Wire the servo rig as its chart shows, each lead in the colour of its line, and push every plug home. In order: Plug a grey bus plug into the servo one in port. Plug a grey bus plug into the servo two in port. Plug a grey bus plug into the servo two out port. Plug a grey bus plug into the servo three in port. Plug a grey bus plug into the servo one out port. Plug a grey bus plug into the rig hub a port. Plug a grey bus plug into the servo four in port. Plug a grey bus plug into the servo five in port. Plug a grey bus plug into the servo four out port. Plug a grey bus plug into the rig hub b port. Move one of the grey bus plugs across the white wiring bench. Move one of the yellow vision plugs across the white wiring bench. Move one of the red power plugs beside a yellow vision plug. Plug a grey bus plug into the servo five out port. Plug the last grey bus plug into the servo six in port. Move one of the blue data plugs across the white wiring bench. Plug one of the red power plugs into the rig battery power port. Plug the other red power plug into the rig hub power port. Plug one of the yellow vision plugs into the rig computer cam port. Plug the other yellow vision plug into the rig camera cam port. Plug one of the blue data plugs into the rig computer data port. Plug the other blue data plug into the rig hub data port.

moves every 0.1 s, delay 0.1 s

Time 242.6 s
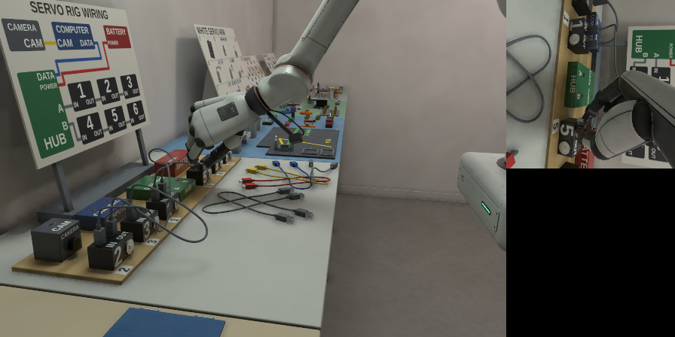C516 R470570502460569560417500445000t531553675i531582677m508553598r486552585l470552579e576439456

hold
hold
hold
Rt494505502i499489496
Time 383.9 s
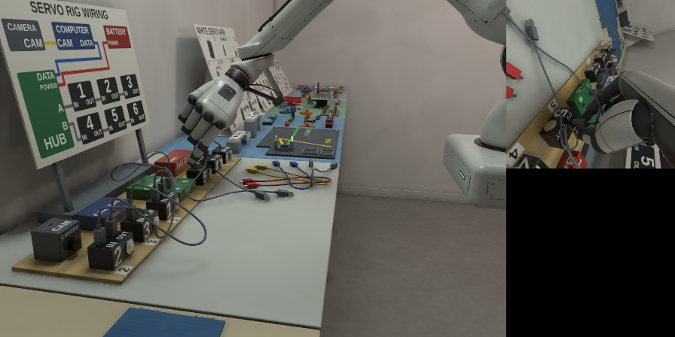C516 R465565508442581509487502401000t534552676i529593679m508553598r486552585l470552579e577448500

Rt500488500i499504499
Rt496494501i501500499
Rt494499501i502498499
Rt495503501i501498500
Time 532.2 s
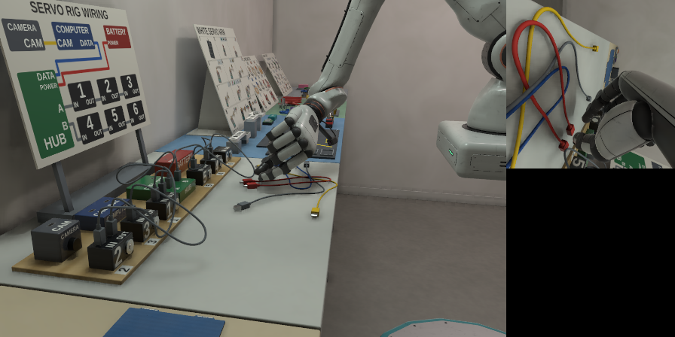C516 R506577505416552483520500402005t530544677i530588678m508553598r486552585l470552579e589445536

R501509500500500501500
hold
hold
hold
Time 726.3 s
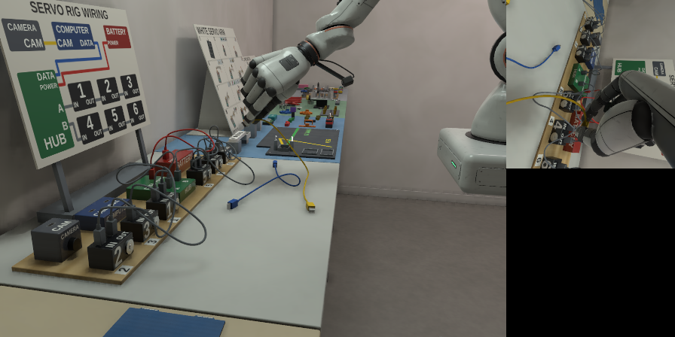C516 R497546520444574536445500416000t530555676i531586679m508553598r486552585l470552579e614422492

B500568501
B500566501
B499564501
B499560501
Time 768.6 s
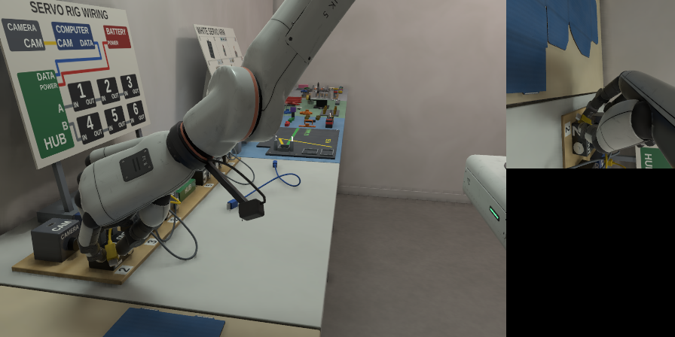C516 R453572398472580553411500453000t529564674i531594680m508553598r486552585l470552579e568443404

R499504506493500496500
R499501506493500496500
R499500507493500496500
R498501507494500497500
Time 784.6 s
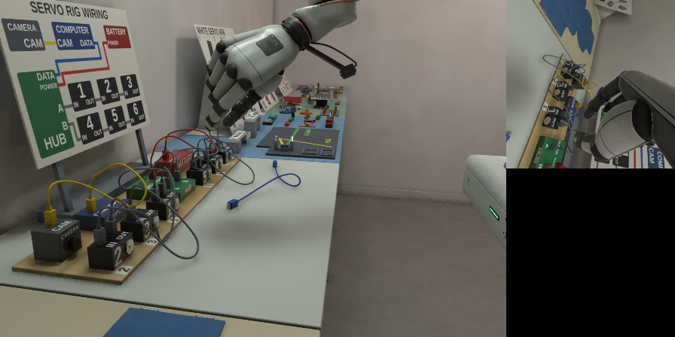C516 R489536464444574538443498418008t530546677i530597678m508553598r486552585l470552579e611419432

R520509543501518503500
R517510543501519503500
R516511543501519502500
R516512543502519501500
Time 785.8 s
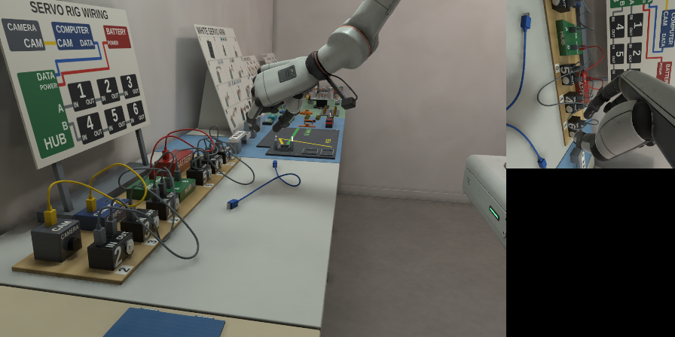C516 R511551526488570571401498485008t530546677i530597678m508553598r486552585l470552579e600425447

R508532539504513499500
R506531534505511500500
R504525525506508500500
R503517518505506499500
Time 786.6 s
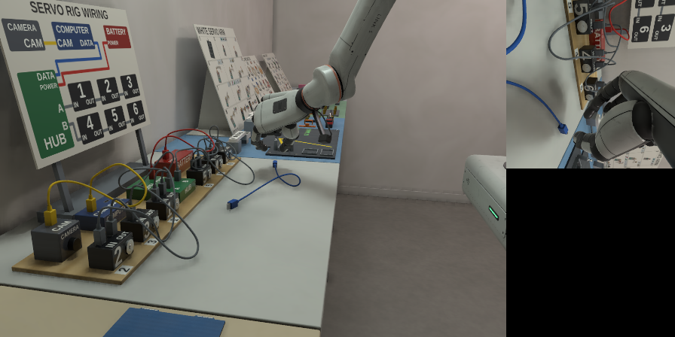C516 R515568546505565576400500507008t530546677i530597678m508553598r486552585l470552579e587436460

hold
hold
hold
R500499499
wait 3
Ri501495501
hold
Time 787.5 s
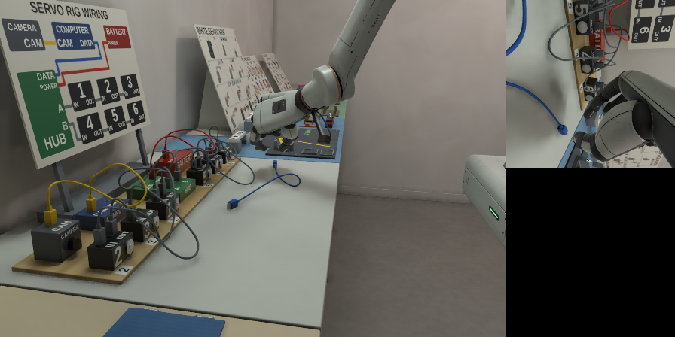C516 R514568545505564576400500507008t530546677i530596678m508553598r486552585l470552579e587436460

Ri501495500
Ri500495500
Ri500495500
Ri500495500
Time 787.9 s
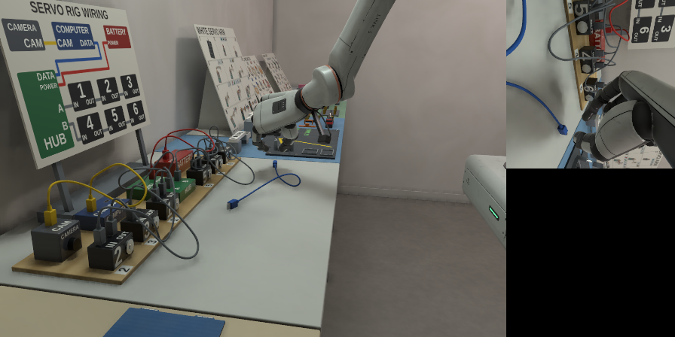C516 R514568546505564576400500507004t530545677i531589679m508553598r486552585l470552579e587436460

Ri500495500
Ri500495500
Ri499495500
Ri499495500
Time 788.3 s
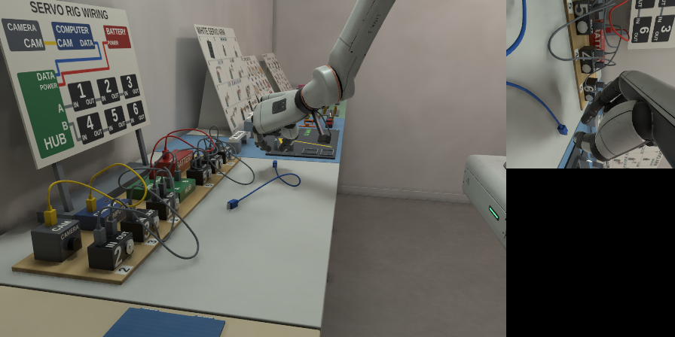C516 R514568546505564576400500507001t530545677i531584679m508553598r486552585l470552579e587436460

Ri499494499
hold
hold
hold
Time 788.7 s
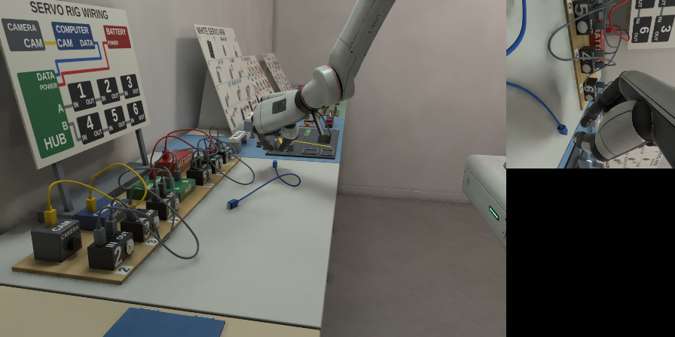C516 R514568546505564576400500507000t530545677i529577678m508553598r486552585l470552579e587436460

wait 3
Ri500505501
hold
Ri500505500
Ri500505500
Ri500505500
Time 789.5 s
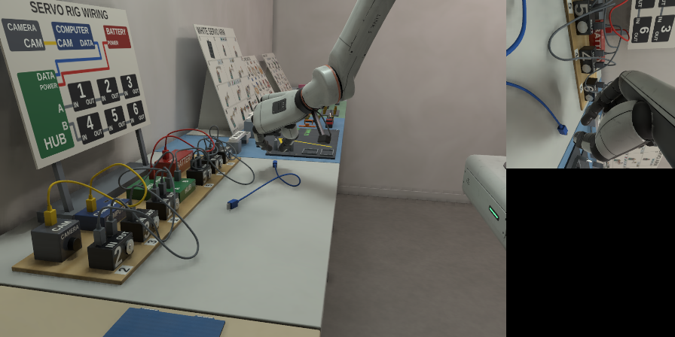C516 R514568546505564576400500507001t530545677i529583678m508553598r486552585l470552579e587436460

hold
Ri500501499
hold
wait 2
R501507503505499500500
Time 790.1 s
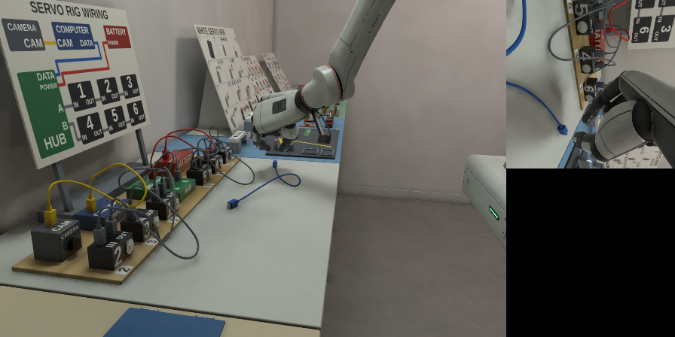C516 R514568546505564576400500507003t530545677i530586678m508553598r486552585l470552579e587436460

R501515506510499500500
R501521508512499499500
R500521508512498499500
R501520504508498499500
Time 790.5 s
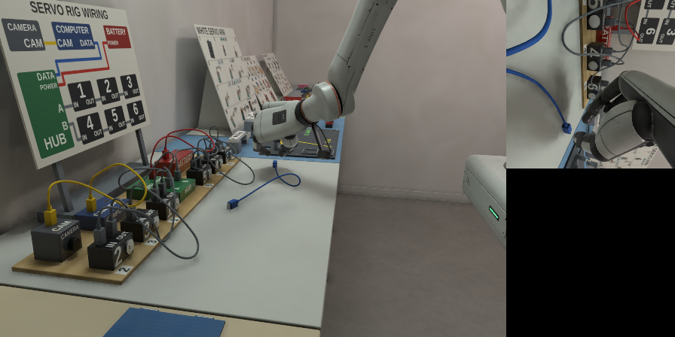C516 R514574549505553584400500506003t530545677i530586678m508553598r486552585l470552579e580445465

R502518501504499500500
R501510500502500500500
hold
hold
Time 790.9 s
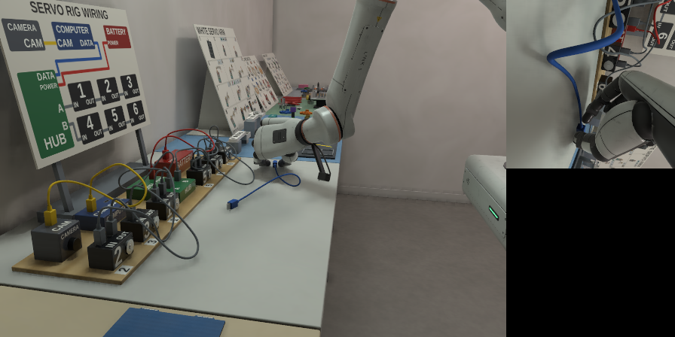C516 R514580550504548587400500504003t529545677i530586678m508553598r486552585l470552579e576450468

hold
hold
R501500499
R501501499
R501502500
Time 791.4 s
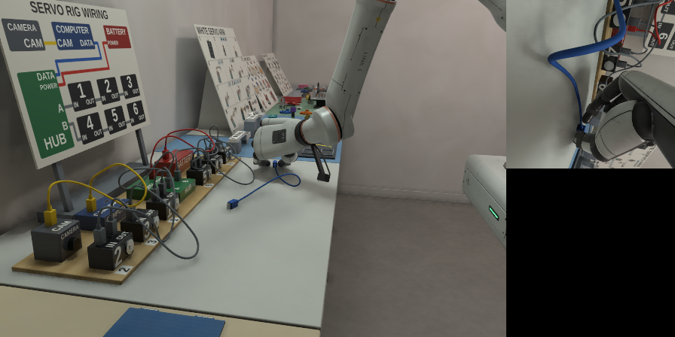C516 R514581550504548587400500504003t529545677i530586678m508553598r486552585l470552579e576450468

R501499499
Rt501501501i501500501
R501499500
hold
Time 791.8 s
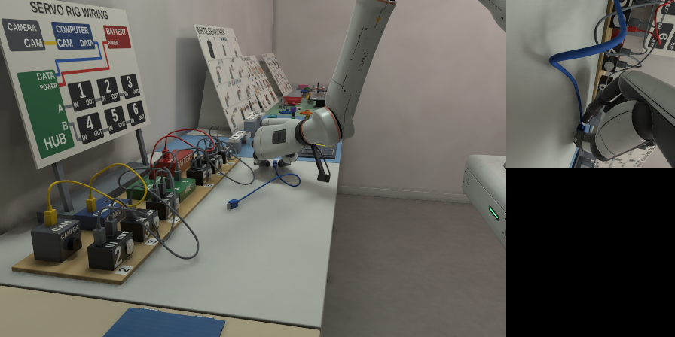C516 R514580550504548587400500504002t529546677i530586678m508553598r486552585l470552579e576450468

hold
Ri500502500
Rt497503499i499502500
Rt498512497i500498500
Rt499512497i501495499
Rt501512496
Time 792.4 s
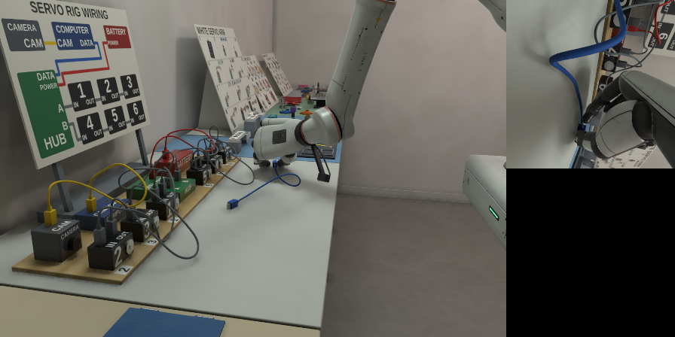C516 R514581550504548587400500504000t527553676i530585678m508553598r486552585l470552579e576450468

Rt502511496
Rt502511496
Rt502511496i500495498
Rt502511496i500496499
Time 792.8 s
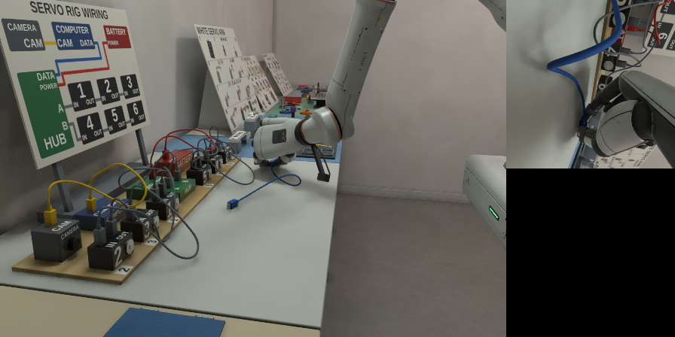C516 R514580550504548588400500504000t528557675i531586678m508553598r486552585l470552579e576450468

hold
hold
Rt502509497
R500498499
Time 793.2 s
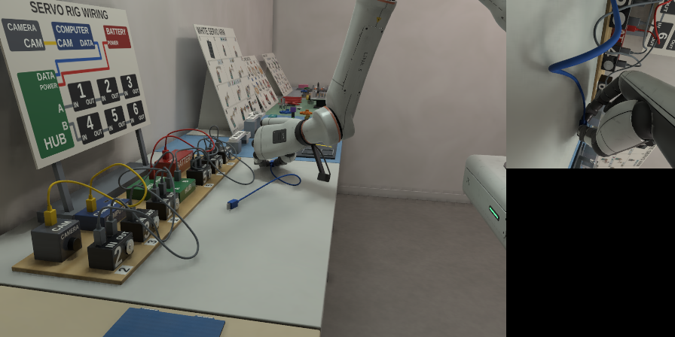C516 R514580550504548588400500504000t529558674i531587679m508553598r486552585l470552579e576450468

R500487499
R500475497499499501500
R501471492497495502500t503507497
R502474486495491502500t504507497
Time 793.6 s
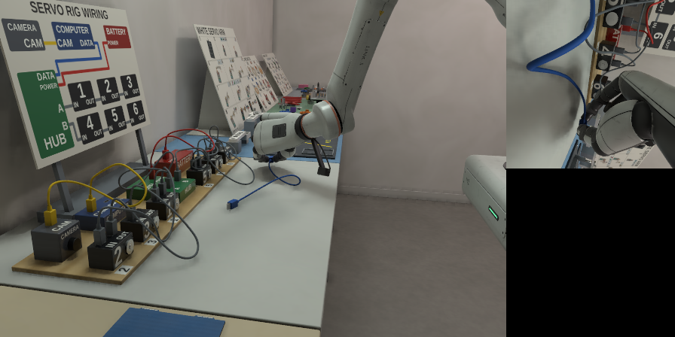C516 R514574549502549587400499503000t530559674i531588679m508553598r486552585l470552579e581443465

R502475480493488502500t505507497
R500473474491486502500t503507498
R500471471491484500500t501507498i500495499
R500472470493483498500t498507498
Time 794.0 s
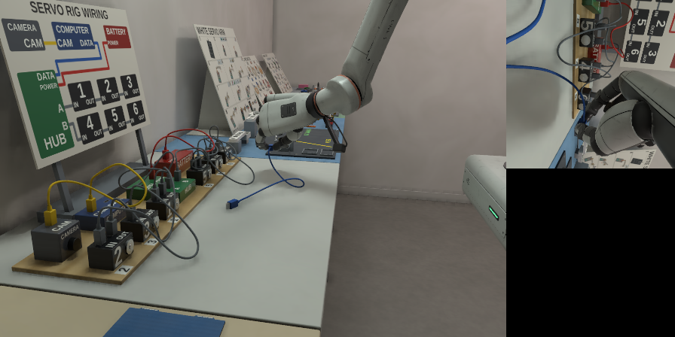C516 R513564541487557581401496487000t534559674i531588679m508553598r486552585l470552579e590435460

R499476471495484497500
R498481470497484496500
R496490470498483497500
R494499469499482499500
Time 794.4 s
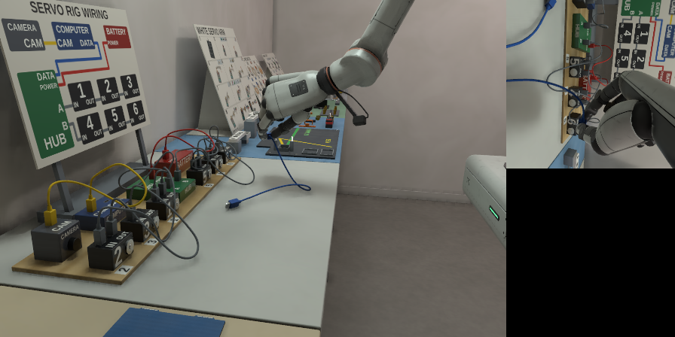C516 R512554527471563572407499463000t531560674i532589680m508553598r486552585l470552579e602426451

R492503469500482501500
R492503470500482501500
R492503470499481501500
R493503471498481501500
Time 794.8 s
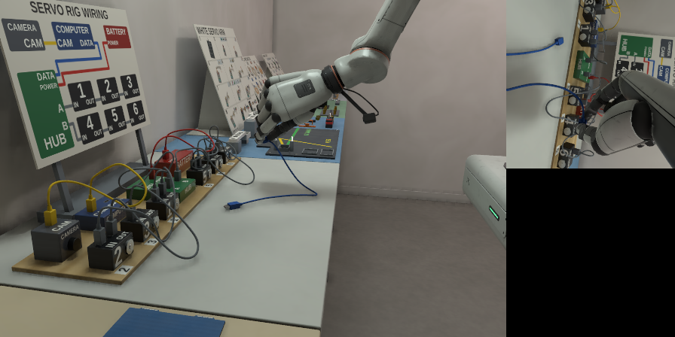C516 R508554511451562561422500437000t531560674i532589680m508553598r486552585l470552579e603426451

R493503472498481500500
R492503474499481500500
R492503475499481500500
R493503475499481499500
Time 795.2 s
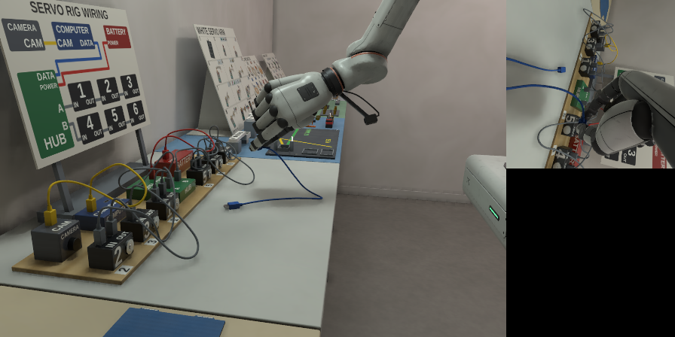C516 R504556499436563545442500418000t531560674i532589680m508553598r486552585l470552579e600428454

R492503475499482499500
R491507474499481500500
R490514472500481502500
R488519471501482504500
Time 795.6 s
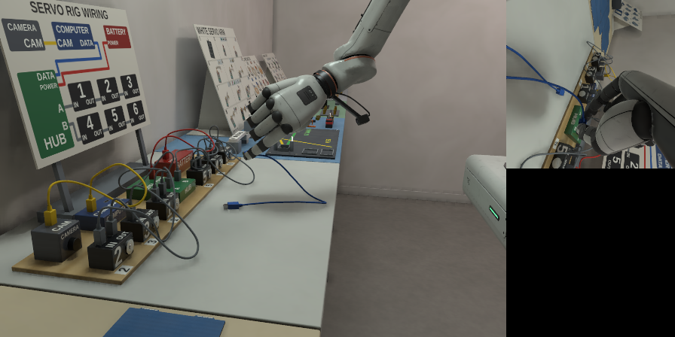C516 R500558488428563528463500407000t531560674i532589680m508553598r486552585l470552579e597430457

R488524470501483505500
R489525472501485506500
R491520477500489506500
R494513484500492505500
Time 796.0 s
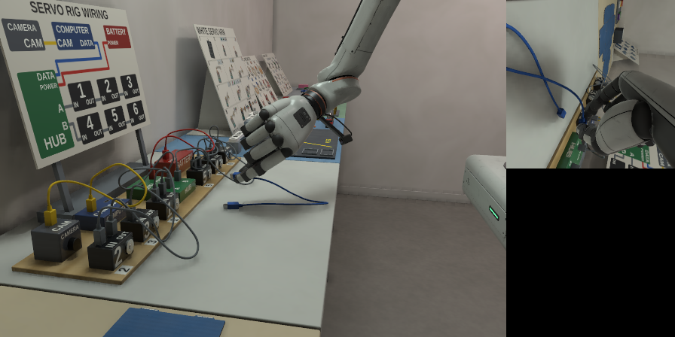C516 R494568473418557509490500401000t531560674i532589680m508553598r486552585l470552579e585440464

R498506492
R500501498
hold
hold
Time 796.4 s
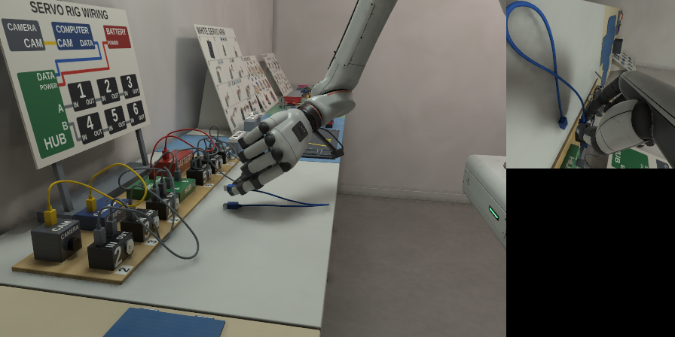C516 R493571470416554505495500400000t531560674i532589680m508553598r486552585l470552579e583442465

R500506503500497502500t501508497
R499512505500495503500t500509497i500495499
R498515506500495504500
R499513504500496503500
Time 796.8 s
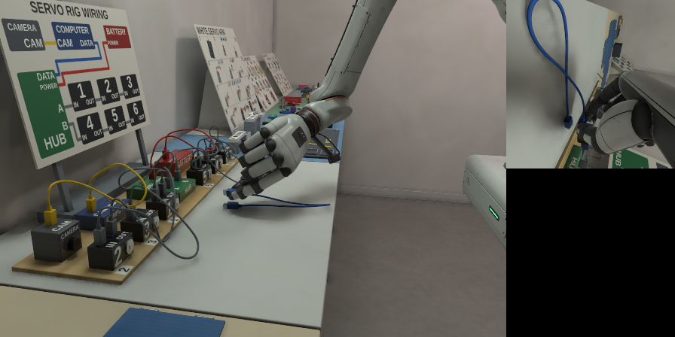C516 R492575472414551500500500400000t531561674i533590680m508553598r486552585l470552579e580447470

R500510502t501508497
R501506501t502507497i499495499
hold
R501501499
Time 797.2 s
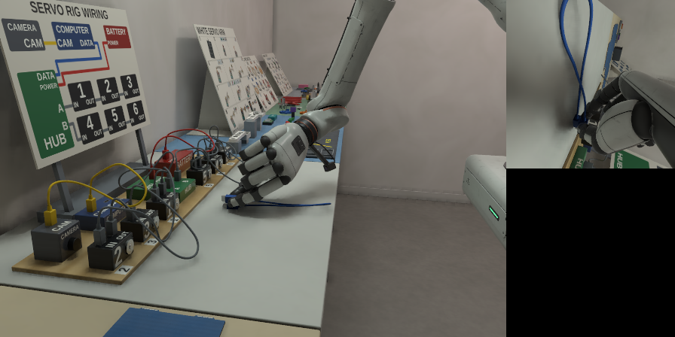C516 R492578473413550498502500400000t530562673i532590680m508553598r486552585l470552579e579450472

hold
hold
hold
Rt497520492i498488497
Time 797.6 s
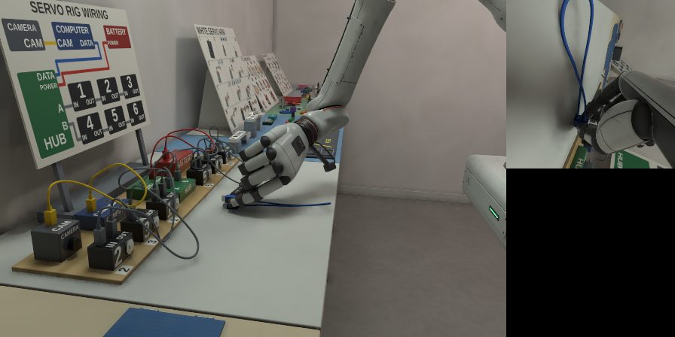C516 R492578472413550498502500400000t530562673i532590680m508553598r486552585l470552579e579450472

Rt495520492
hold
Rt501514494
Rt507512495
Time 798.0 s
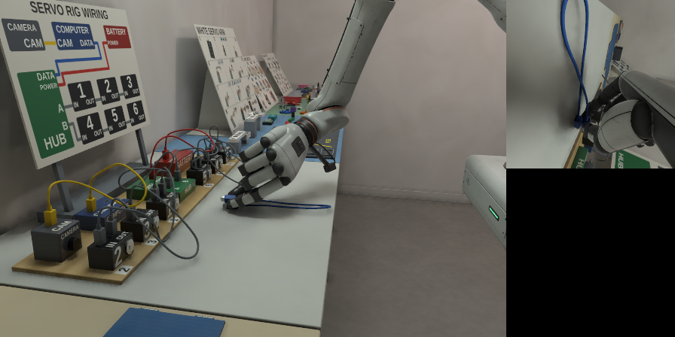C516 R492578472414550498502500400000t523567672i532592681m508553598r486552585l470552579e579450472

Rt511511495
Rt512511495
hold
hold
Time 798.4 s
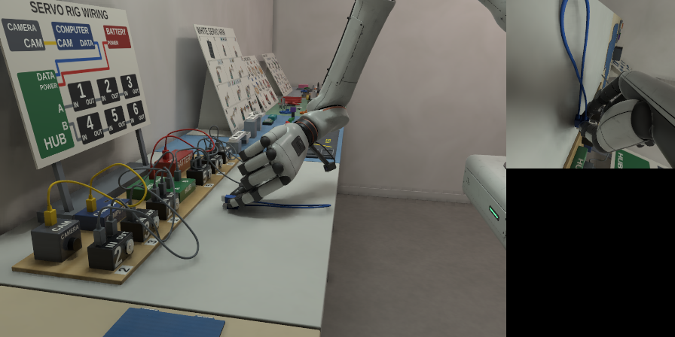C516 R492578472414550498502500400000t531566673i532592681m508553598r486552585l470552579e579450472

hold
hold
R505491499
R507483500499500500500
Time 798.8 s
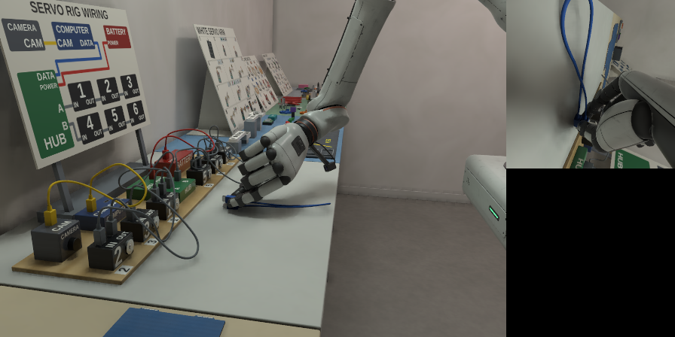C516 R492577472414550498502500400000t533566673i532592681m508553598r486552585l470552579e580449471

R501482502497500498500
R493486504495499494500
R484488506493499491500
R479488508491500489500
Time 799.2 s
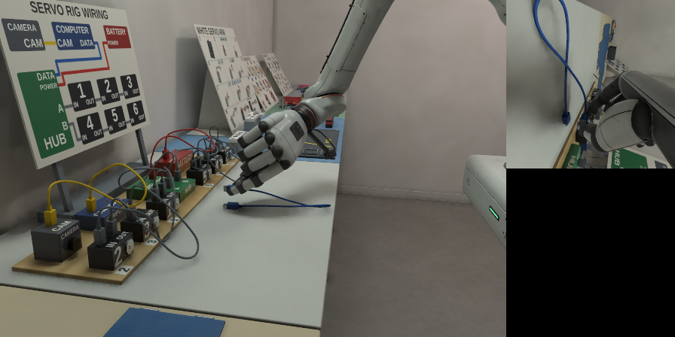C516 R490570474418557494502493400000t534566672i532592681m508553598r486552585l470552579e581447470

R476489509491500487500
R475489508491500487500
R476489508493501487500
R479490507495501487500
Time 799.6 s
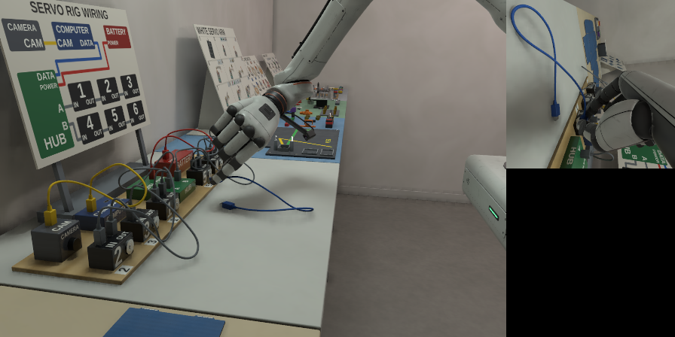C516 R481567477430570486500481402000t535566672i531592681m508553598r486552585l470552579e577451470

R483493505496501490500
R487500504497502493500
R491514502498501496500
R493524501
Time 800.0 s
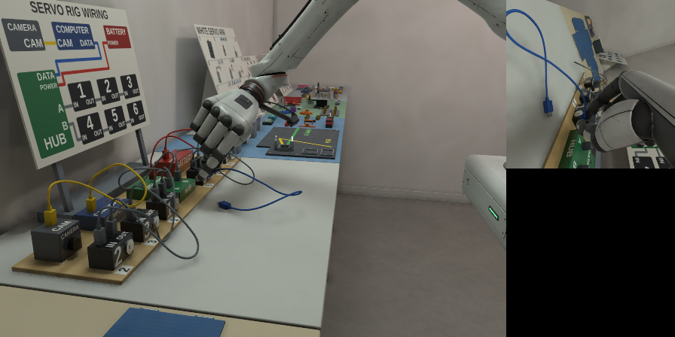C516 R474568479442580483495476403000t535566672i531592681m508553598r486552585l470552579e571458471

R495525501500501500500
R496518501
R496509501
R496502501501500501500
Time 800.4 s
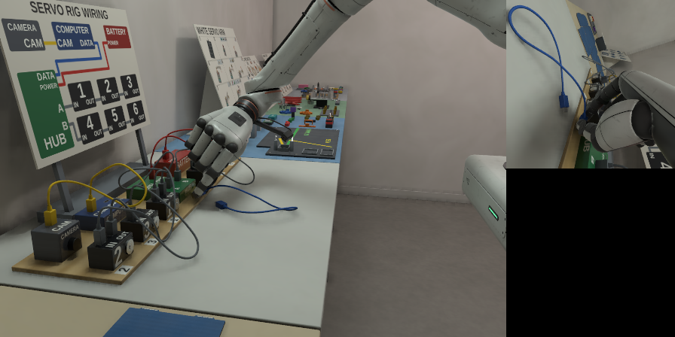C516 R471577479442580483495475403000t535566672i531592681m508553598r486552585l470552579e567465473

R497495501501500502500
R498493500501500504500
R498492500502500505500
R497493500501500505500
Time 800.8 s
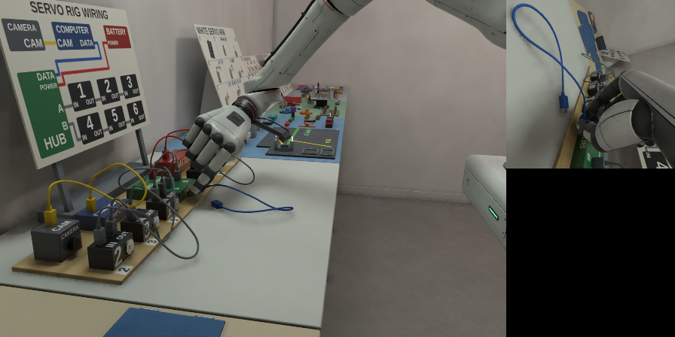C516 R470575480438577484496477403000t535566672i531592681m508553598r486552585l470552579e568464473

R495494500501500505500
R495496501501500505500
R495497501501501505500
R496499501501501506500
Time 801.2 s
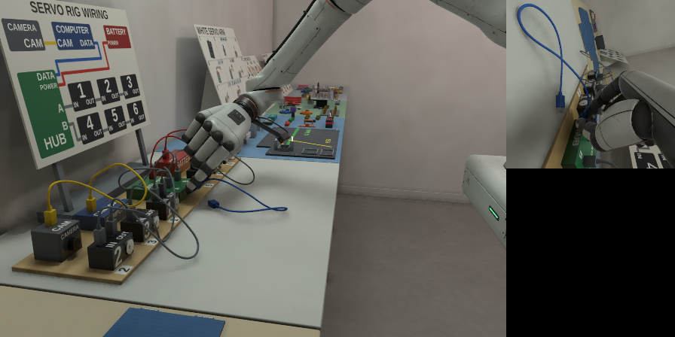C516 R467573480433573485497478403000t538568671i531593681m508553598r486552585l470552579e568463473

R497498501501500506500
R496497501501500505500
R496498500501500505500
R497496500501500506500
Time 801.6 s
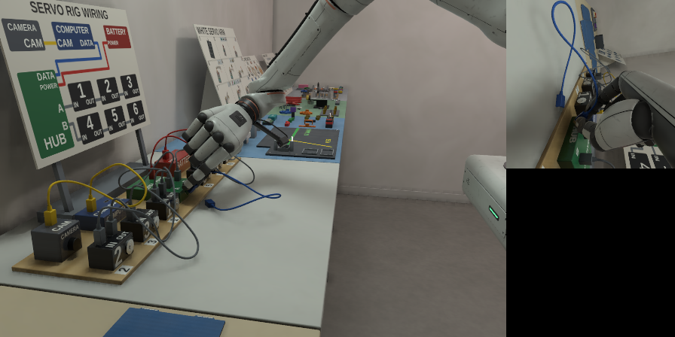C516 R466572481428568486499479402000t539568671i531593681m508553598r486552585l470552579e568463473

R506487498
R516474496501501501500
R521463494501505498500
R520459493500509495500
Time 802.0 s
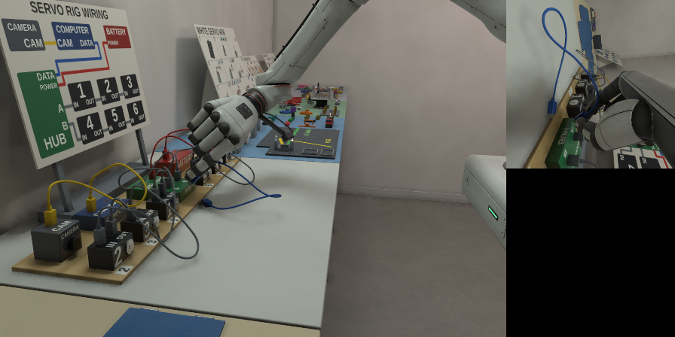C516 R471562480426566489496480402000t538568671i531593681m508553598r486552585l470552579e574453470

R512465495500512492500
R503473496500514491500
R499477496501516492500
R499477497501517493500
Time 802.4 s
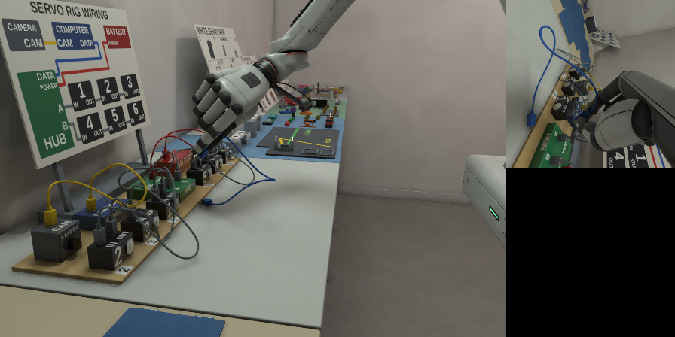C516 R473550479434575505473482405000t538568671i531593681m508553598r486552585l470552579e583438459

R499477496501517493500
R495480494501517493500
R487486491501517494500
R481492487501518495500
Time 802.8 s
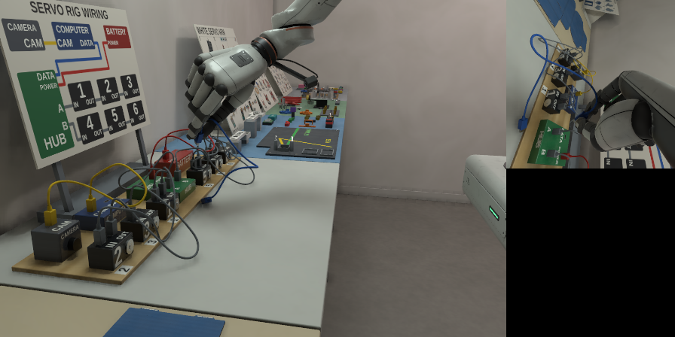C516 R471543477446581522448488416000t538568671i531593681m508553598r486552585l470552579e589430448

R477496484500518495500
R475497484500517496500
R474497484500518498500
R475498483500518499500
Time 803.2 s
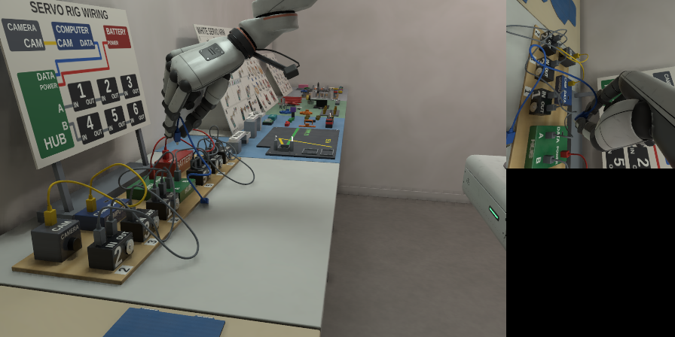C516 R461542471459585534426492434000t538568671i531593681m508553598r486552585l470552579e587429441

R476498483501518500500
R476498484501518501500
R476498485500518502500
R476498485500518502500
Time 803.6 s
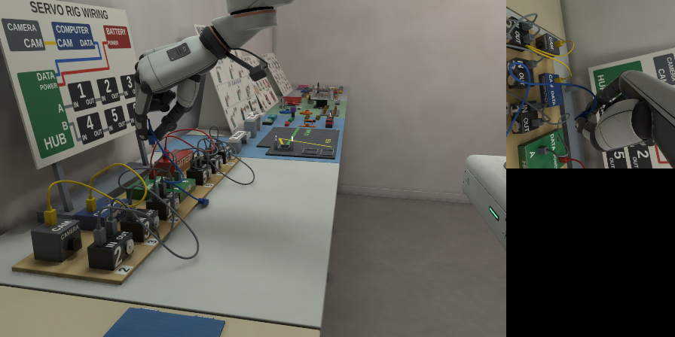C516 R451543465471585544410491457000t538568671i531593681m508553598r486552585l470552579e582431434

R477497485500517503500
R476496486500517505500
R475495486500518507500
R477497486501517507500
